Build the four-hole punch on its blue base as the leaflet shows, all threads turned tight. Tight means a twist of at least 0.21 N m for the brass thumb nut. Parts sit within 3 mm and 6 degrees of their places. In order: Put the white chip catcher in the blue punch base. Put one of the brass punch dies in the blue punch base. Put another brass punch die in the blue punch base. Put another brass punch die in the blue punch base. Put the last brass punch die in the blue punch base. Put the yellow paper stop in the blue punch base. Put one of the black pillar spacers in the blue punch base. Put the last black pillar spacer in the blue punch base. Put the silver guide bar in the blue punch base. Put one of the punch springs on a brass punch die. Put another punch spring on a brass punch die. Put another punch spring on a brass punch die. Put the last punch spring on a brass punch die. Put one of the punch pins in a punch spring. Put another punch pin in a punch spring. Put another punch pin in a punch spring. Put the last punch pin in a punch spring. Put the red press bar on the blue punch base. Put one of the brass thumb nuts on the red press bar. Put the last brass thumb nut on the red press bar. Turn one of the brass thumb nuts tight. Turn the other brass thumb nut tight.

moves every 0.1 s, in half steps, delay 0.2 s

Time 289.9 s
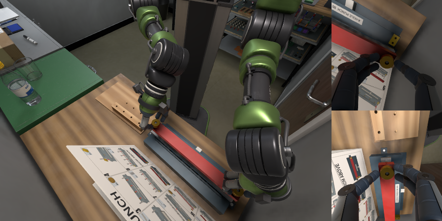C554 R493619323502600503558496582029t500476646i512522647m488523647e481566419 L552619270496600501596504474029t500524645i512477647m488477647e567556355

R499498501497438500500 L501496504501434499500
hold
R499498501
hold
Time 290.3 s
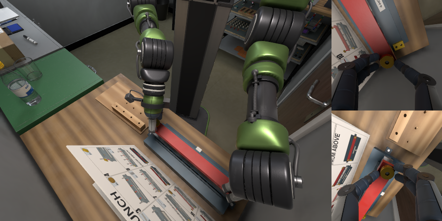C554 R494619322501600503509497600030t500476646i512522647m488523646e479567423 L552619270497600499596503529030t500524645i512477647m488477647e565551346

hold
hold
R500498503500502500500t500505500i500494499m500496500 L500498500500502500500t500495500i500505500m500506500
R500498503500506500500 L500498500500506500500
R500498503500510500500t500505500i500494499m500496500 L500498503500510500500i500505500
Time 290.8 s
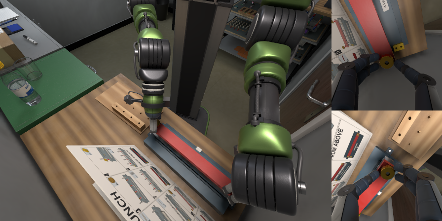C554 R493619322501600503503497600030t500476646i512522647m488523646e479567424 L552619270498600500594502535029t500524645i512477647m488477647e565550345

R500498503500516500500t500501500i500499500m500496500 L500498503499518501500t500501500i500505500m500506500
R501498501500532500500t500503499i500498500m500499500 L499498501499534501500i500502500m500501500
R500500503500554500500t500507498i500495499m500497499 L499500501500556500500t500495499i500502499m500503499
R500500503500584500500t500510496i500493497m500494498 L500500500500590500500t500490497i500503498m500504498
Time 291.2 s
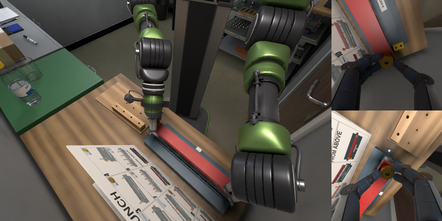C554 R493619322501600503509497600024t500479646i512519647m488520647e479567424 L552618270497600500596503529023t500522646i512481647m488482647e565551346

R500500503500612500500t500508497i500494498m500495498 L500500503500618500500
R500498503500630503500t500506498i500496499 L500498503499638501500i500505498
R500498503500638503500t500507498i500496499 L499498501497648500500t500491497m500505498
R500498503500642503500t500508497i500495498m500495498 L499498501497650500500t500490497i500507498
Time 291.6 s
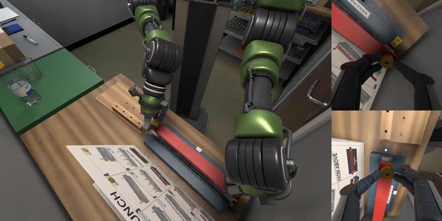C554 R493619323503600503554496584021t500480645i512517646m488520646e480566421 L552619269497600502598504479022t500521645i512481646m488483647e566555352

R499498501499640501500t500509497 L499498501497648500500
R499498501500630503500 L499498501496636499500
R499496501500612503500m500495499 L500498500496618499500
R499496501501576501500t500508498 L500496500494580500500
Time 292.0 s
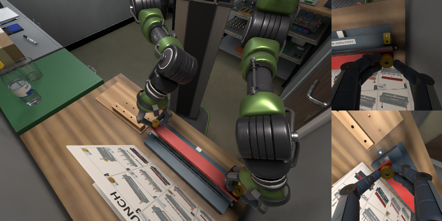C554 R493619323504600500597496522021t500481645i512518646m488519646e483565411 L552619269498600504550505414021t500521645i512482646m488483646e571561364

R500496500501542501500 L500496500496544501500
hold
hold
R500498500
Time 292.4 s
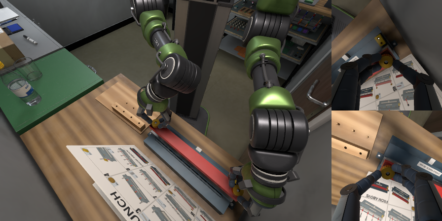C554 R493619323502600499598498481021t500481645i512518646m488520646e485562404 L552619269500600503509503400021t500520645i512481646m488482647e574563369

L501498501500500500500
Rt500504499i500497499m500497499 Lt500496499i500504499m500504499
R500498500499496499500t500501500i500500501m500500501 L501498501500496500500t500501500i500501500m500501500
R500498500499484499500t500498500i500502500m500502500 L501498501500486500500t500502500i500499500m500499500
R500498500500468500500t500497500i500503500m500503500 L501498501500468500500t500503500i500497500m500497500
R500498500501444499500 L501498501500442500500
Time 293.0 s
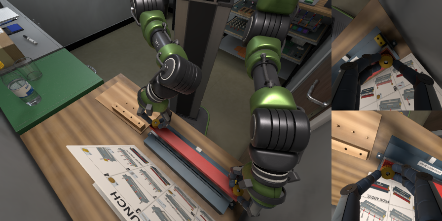C554 R493619323502600499598498480021t500481645i512519646m488520646e486562403 L552619269500600502508502400022t500520645i512480647m488482647e574563369

R500500500501418499500 L500498503500414500500
R500500503500398500500m500499500 L500498503500392500500
R500500503500388500500m500499500 L500498503500380500500m500498500
R499498504499384501500t500499500i500501500m500499500 L500496503499376499500
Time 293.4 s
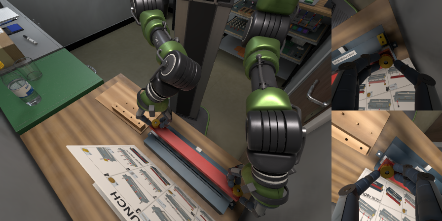C554 R493619322503600500600497506027t500478646i512522647m488523646e485563406 L552619269499600503535503406028t500523645i512478647m488479647e573562367

R499498501497384500500m500501500 L500498503500374497500
R499498501497382500500t500499500m500501500 L501498501500374497500
R500498500497382500500 L500498500500376497500
R500498500497388500500 L501496501500382497500
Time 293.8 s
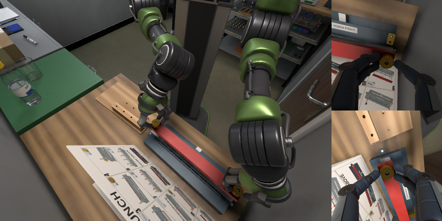C554 R494619323502600503576497565028t500477646i512522647m488522646e482566416 L552619270497600502586504449029t500524645i512477647m488477647e569558359

R500498500497400500500 L501496504501392499500
R500496500497424500500 L501496504501418499500
R499496501497454500500 L503496503501450499500
R499498501
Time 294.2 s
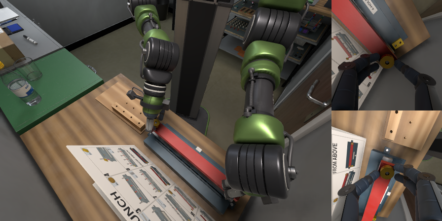C554 R494619323501600503523496597029t500476646i512523647m488523646e479566423 L552619270497600500599503514029t500524645i512477647m488477647e565553349

L501498501500492500500
hold
hold
R500498503500502500500t500504500i500496500m500496500 L500498503500504500500t500496500i500505500m500505500
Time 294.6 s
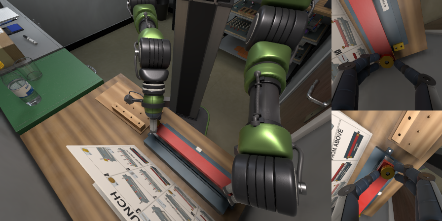C554 R493619322500600502503498600029t500476646i512523647m488523646e479567424 L552619270498600500594502535029t500524645i512477647m488477647e565550345

R500498503500506500500t500505500i500495500m500495500 L499498504500506500500t500495500m500506500
R500498503500510500500t500505500i500495500 L499498504500510500500t500495500i500505500
R500498503500516500500t500501500i500495500m500499500 L499498501499518501500t500501500i500506500m500506500
R500500503500532500500t500502500i500499500m500499500 L499498501499534501500t500497499i500502499m500502499
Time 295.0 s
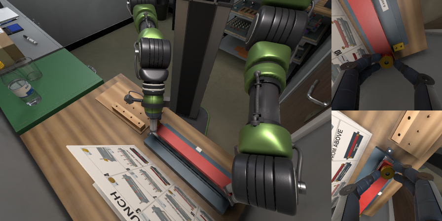C554 R493619322500600502504498600024t500479646i512520647m488521647e479567424 L553619270498600500594502534025t500522646i512480647m488480647e565550345

R500500503500552500500t500505498i500497499m500496499 L499498501500556500500t500493497i500504498m500504498
R500500503500584500500t500509497i500495498m500494498 L500500503500590500500t500489496i500506497m500505497
R500500503500612500500t500508497i500496498m500495498 L499500501500618500500
R500498503500630500500 L499498501497638500500m500504499
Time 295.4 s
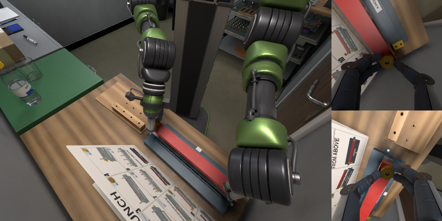C554 R493619323501600503525497597022t500480646i512518647m488520647e479567423 L552619270497600500599503512022t500522645i512482647m488483646e565552348

R500498503499638501500t500508497i500496498 L499496501497646500500
R500498503500642503500t500509497i500495499m500495499 L499496501497650500500
R500498503500640503500t500510497 L499498501497648500500
R500498503500630503500t500509497 L499498501497636500500
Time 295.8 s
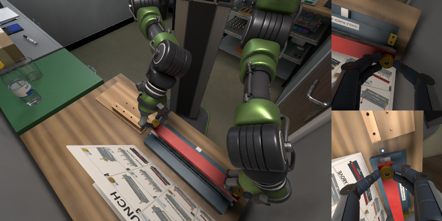C554 R493619323503600502576496565021t500480645i512518646m488519646e482566417 L552619270497600502587504450021t500521645i512482646m488484646e568558358

R499498501501612501500i500495498m500494498 L499496499494618500500
R499498501501576501500 L499496499494580500500
hold
hold
